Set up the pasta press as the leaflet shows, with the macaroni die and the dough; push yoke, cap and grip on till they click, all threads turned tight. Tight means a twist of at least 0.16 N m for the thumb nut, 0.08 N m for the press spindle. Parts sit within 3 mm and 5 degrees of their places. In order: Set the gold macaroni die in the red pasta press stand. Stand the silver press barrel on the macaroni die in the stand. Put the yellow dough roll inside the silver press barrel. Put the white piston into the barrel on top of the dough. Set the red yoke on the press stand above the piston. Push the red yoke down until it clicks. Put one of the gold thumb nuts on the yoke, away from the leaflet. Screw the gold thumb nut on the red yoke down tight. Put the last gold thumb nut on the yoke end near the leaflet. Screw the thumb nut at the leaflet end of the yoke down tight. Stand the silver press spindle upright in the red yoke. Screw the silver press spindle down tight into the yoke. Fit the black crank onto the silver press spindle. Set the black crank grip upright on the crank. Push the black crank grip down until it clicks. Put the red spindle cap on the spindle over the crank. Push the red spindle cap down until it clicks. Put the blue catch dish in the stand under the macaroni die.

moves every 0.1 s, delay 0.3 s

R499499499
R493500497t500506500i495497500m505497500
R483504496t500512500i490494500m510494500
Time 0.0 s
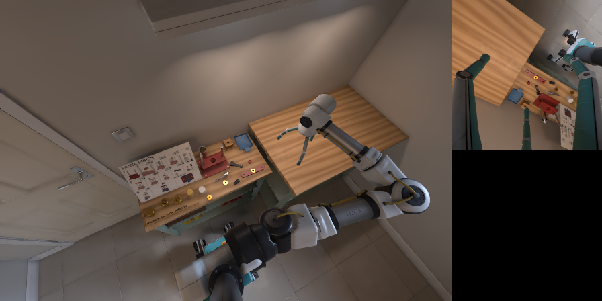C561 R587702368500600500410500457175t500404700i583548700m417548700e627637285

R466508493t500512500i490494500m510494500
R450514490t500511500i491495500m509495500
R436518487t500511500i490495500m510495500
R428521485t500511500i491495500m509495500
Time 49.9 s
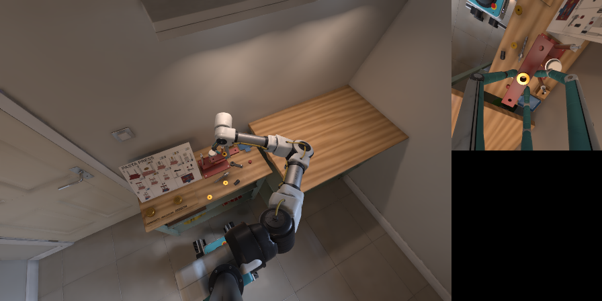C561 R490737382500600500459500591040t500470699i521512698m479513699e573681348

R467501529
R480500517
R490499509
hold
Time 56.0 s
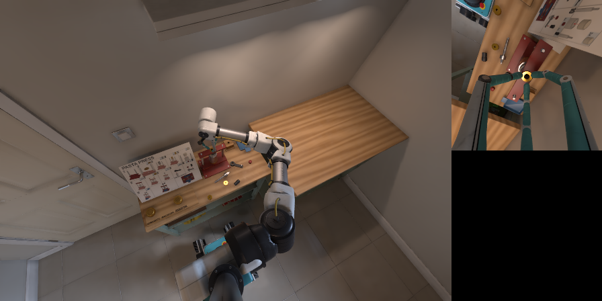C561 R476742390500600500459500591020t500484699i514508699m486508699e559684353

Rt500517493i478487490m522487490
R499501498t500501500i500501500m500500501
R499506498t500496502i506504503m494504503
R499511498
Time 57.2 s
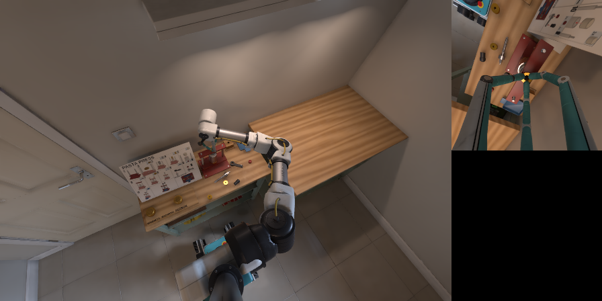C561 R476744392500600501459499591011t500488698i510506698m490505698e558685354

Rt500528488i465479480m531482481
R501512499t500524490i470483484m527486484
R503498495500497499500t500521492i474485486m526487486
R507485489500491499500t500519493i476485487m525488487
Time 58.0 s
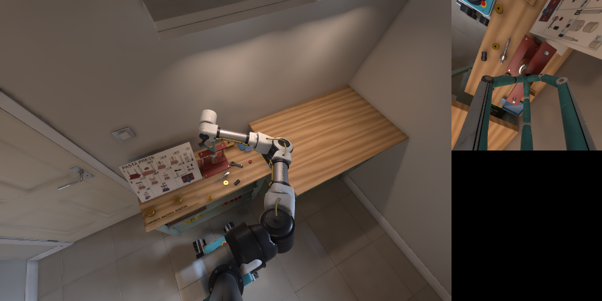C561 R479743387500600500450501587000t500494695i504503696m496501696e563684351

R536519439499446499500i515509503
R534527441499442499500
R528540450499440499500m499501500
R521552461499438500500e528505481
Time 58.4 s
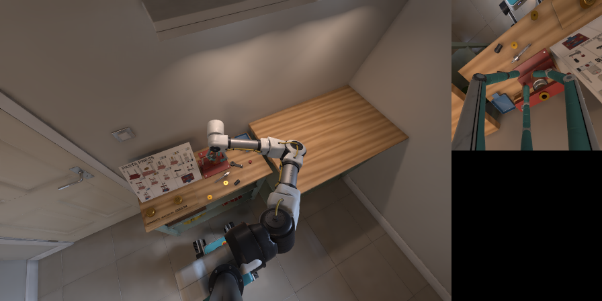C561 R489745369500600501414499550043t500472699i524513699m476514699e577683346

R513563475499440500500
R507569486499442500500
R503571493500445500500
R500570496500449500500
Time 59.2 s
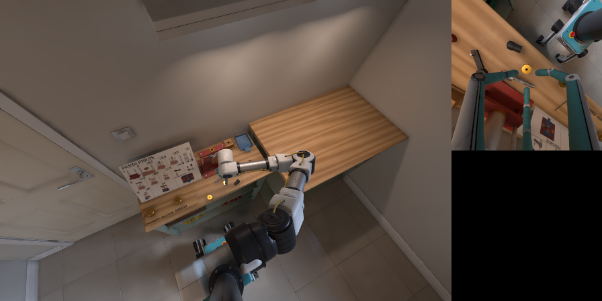C561 R497783354500600499425500434045t500472700i525514700m475514700e585692338

R500508499
hold
hold
hold
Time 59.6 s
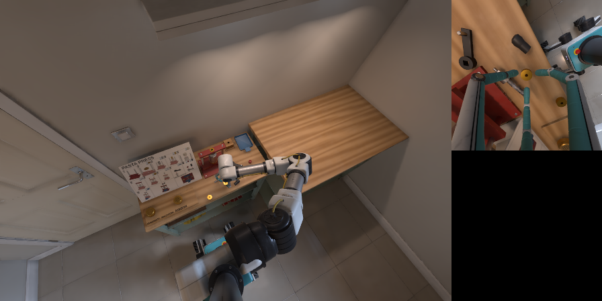C561 R497791354500600500441500419045t500472700i525514700m475514700e584694338

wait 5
R499505500501500500500
R499511500
R499516499
R499517499t500503500i498498500m502498500
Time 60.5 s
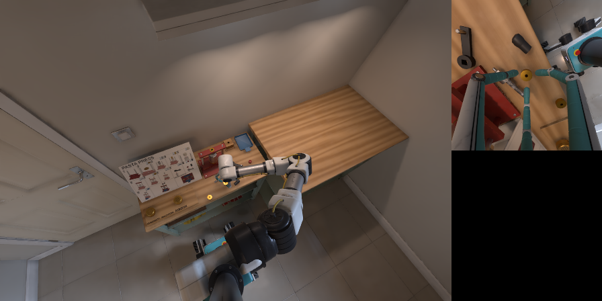C561 R497792354500600500442500419045t500472700i525514700m475514700e584694338

R499513499t500509500i493496500m507496500
R500508499t500512500i490494500m510494500
Rt500502500i498499500m502499500
R500501499t500504498i493496498m506496498
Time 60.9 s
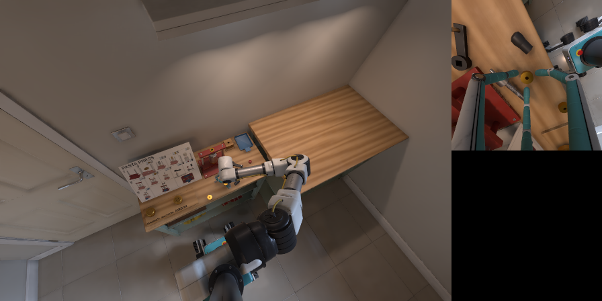C561 R497797354500600500441500419038t500475700i522513700m478513700e582697337

Rt500511496i485491494m514492494
Rt500518494i477487491m523487491
Ri479488492
hold
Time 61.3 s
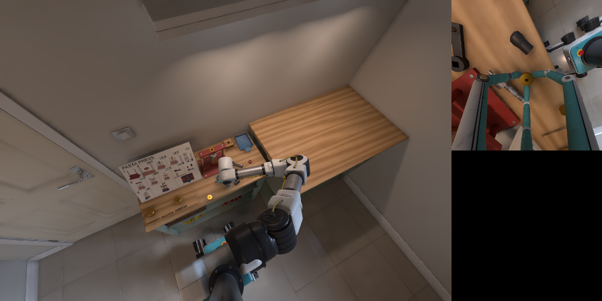C561 R497798355500600500442500419027t500481699i517510699m482510699e582697337

R499493499500497500500
R499483499500493500500t500515495
R499466499500486500500
R500448499500479500500
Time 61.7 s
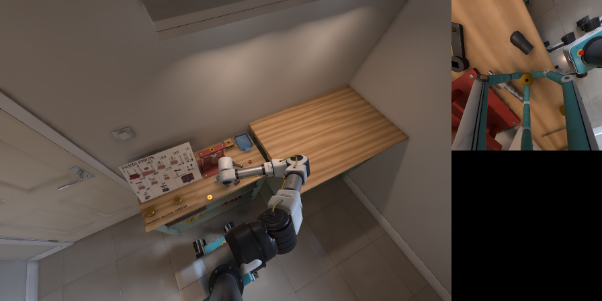C561 R497798354500600500442500418025t500482698i516509699m483510699e582697337

R500434500500472500500e511464510
R499425502500467500500
R498422509500464500500
R497423519500460500500
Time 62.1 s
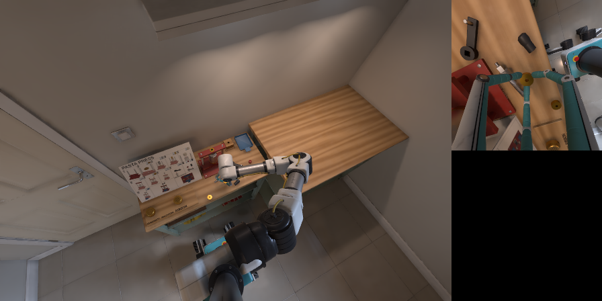C561 R497785355500600500460500408025t500482698i516509699m483510699e585690339

R496429532500458500500
R494437545500457500500
R493445556500457499500
R492450562500457499500
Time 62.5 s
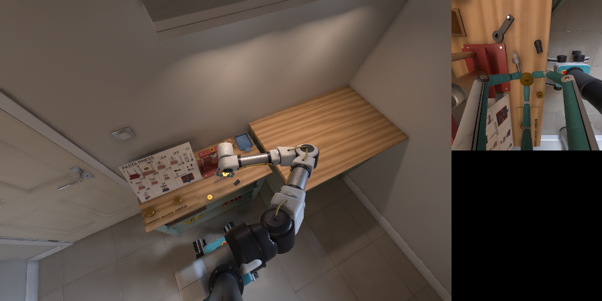C561 R496761360499600501501501400025t500482698i517509699m483510699e586678343

R492453565500457499500i479489492
R492456566500456500500
R492466558500458500500
R494483545500462500500
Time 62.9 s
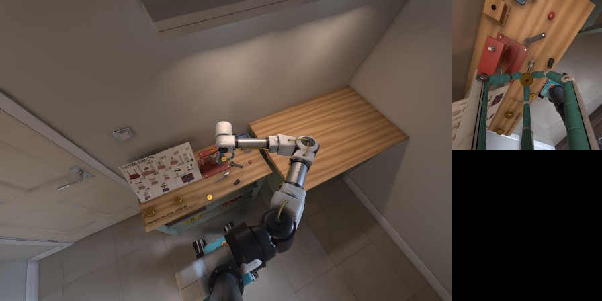C561 R495744380500600500547500412025t500482698i516509699m483510699e581671348

R496497529501471500500e488494506
R498504515501481500500e494497503
R499503506e499501500
Re501502499
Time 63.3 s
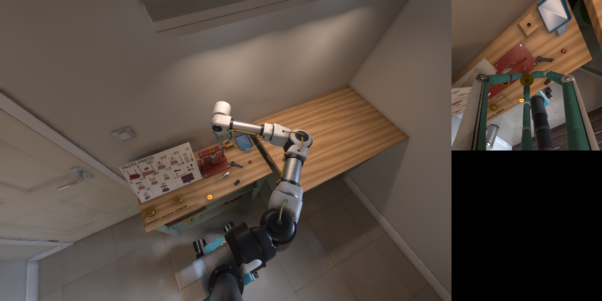C561 R493737396500600499580499439025t500482698i516510699m483510699e573668352

R499500499501498500500
hold
hold
R500499498
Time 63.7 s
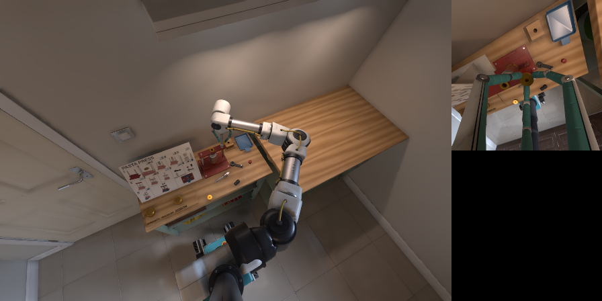C561 R493738398500600500584500446025t500482698i516510699m483510699e572667352

hold
R499503498
R499507498
R499510498
R499511498i478490492
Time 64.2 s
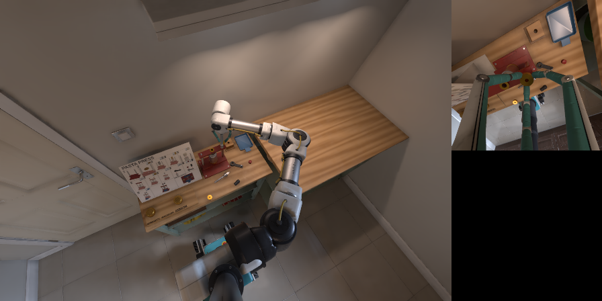C561 R493739398500600500585500447025t500482698i516510699m483510699e573668352

R500510498
R500508498
hold
R499502499
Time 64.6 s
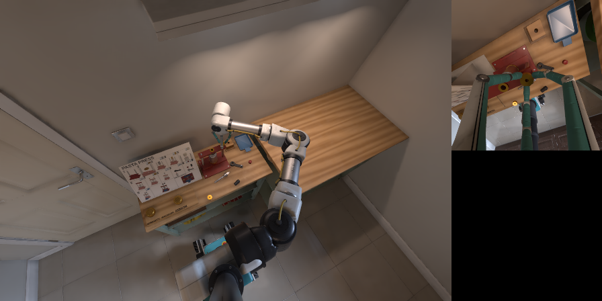C561 R492743398500600500585500447025t500482698i516510699m483510699e572669352

Rt500514496i480488492
hold
hold
R500499498500525500500t500516495i477487490m525486490
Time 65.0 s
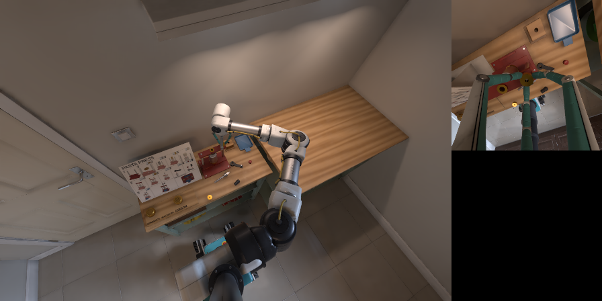C561 R492744398500600500585500447025t500482698i516510699m483510699e572670352

R500497498500549500500t500517495i476487490m526486490
R500497498500568500500e501504499
R500497498500575500500i475488490m525485490
R499497498500577500500
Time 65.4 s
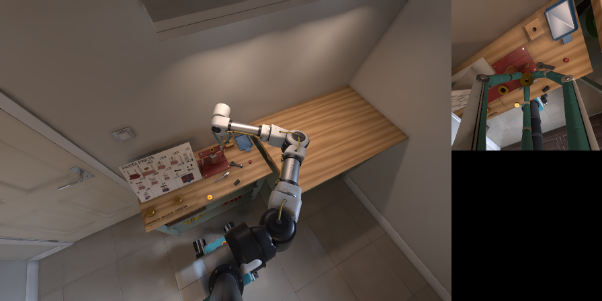C561 R493744398500600500572500430025t500482698i517509699m483510699e572670352

R499498498500578500500e501503499
R499498498500578500500
R499498498500579500500
R499498498500579500500
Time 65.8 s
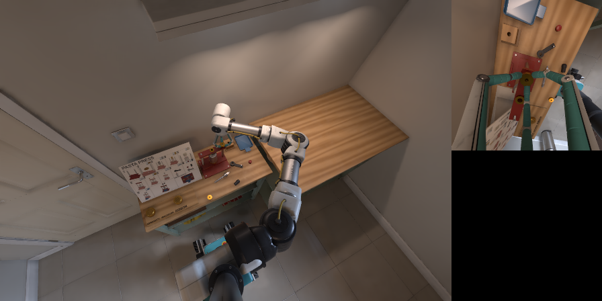C561 R493743398500600500496500400025t500482698i516510699m484510699e572672351

R499498499500579500500
R499498499500578500500t500518494m523484490e500504499
R499498499500578500500
R499498499500579500500
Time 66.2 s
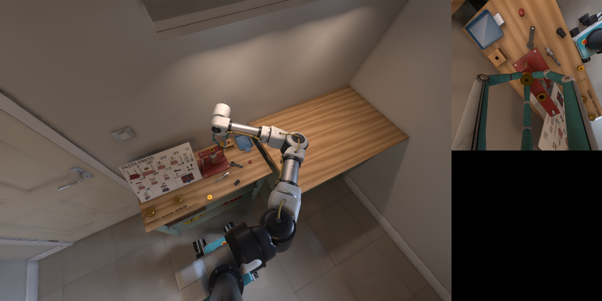C561 R492743397500600500421500439025t500482698i516510699m484510699e572673351

R499498499500579500500
R500498499500579500500
R500498499500579500500e499506499
R500498499500579499500
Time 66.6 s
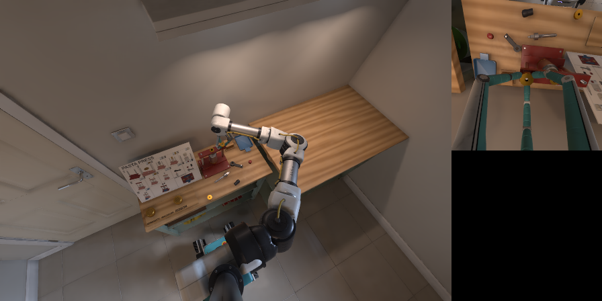C561 R492744397500600500402500522025t500482698i516510699m484510699e572675351

R500498499500579499500
R500498499500578500500e499505499
R500498499501578500500
R500498499501578500500
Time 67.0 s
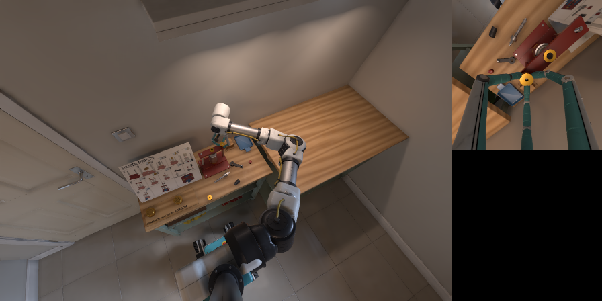C561 R493744397500600500454501589025t500482698i516510699m484510699e571678350

R500498499500579500500
R500498499500579500500i476486490m522484490e500507498
R500498498500579500500
R500498498500579500500
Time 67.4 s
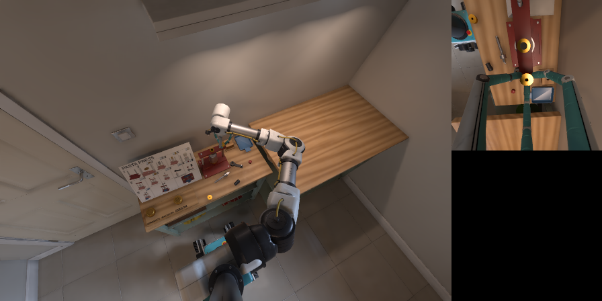C561 R493744398500600500538500592025t500482698i516510699m484510699e571680350

R500498498500575500500t500514496i482490493m517488493
R500498498500556500500t500505499i494496498m506496498
R500498498500530500500t500499500i500501500m499500500
R499498498500491499500t500499500i501501500m499501500e501496501
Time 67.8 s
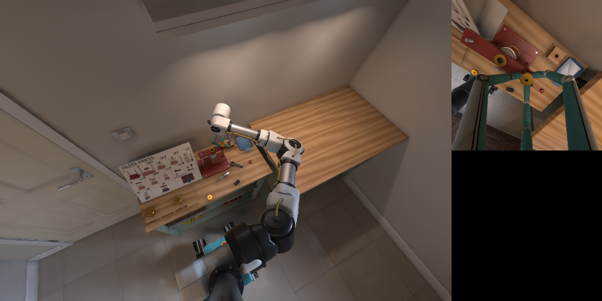C561 R493744397500600499595501530025t500482699i516510699m484510699e570683349

R499498498500458499500t500499500i501501500m498501500
R499498499500436500500t500498500i502501500m498501500
R499499499500426500500t500496500i504502500m496502500
R500499498500422500500t500494500m496502500e503492501
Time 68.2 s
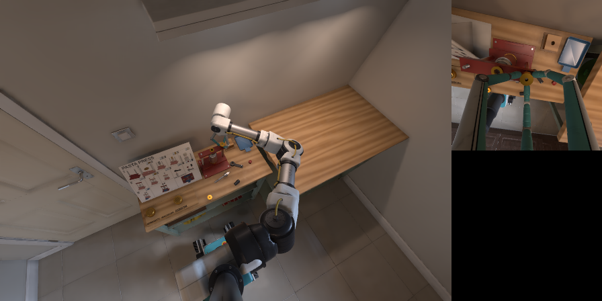C561 R493743398500600499597500523030t500479699i518511699m482511699e570682349

R500499498500420500500t500496500
R500498498500420500500i501501500
R500499498500420500500e504491501
R499499499500420500500i501500500
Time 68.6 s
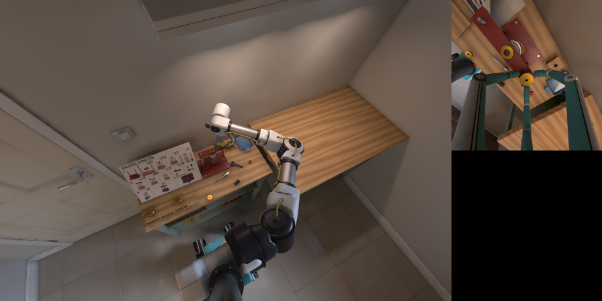C561 R493743398500600500548500588040t500473699i522513699m478513699e570680350

R499498499500420500500
R499499498500420500500
R499498499500420500500
R500498499500420500500e503491501
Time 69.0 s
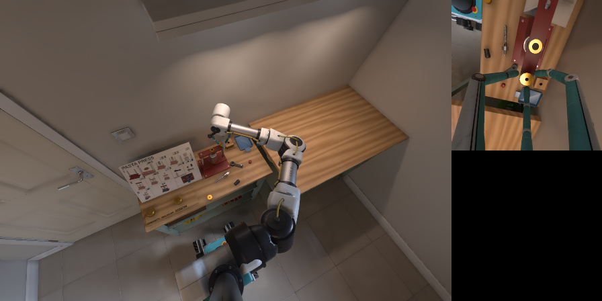C561 R493743398501600500462500592041t500473699i523513699m477513699e571677351

R500499499500420500500
R500499498500420500500
R500499498500420500500
R499498498500420500500
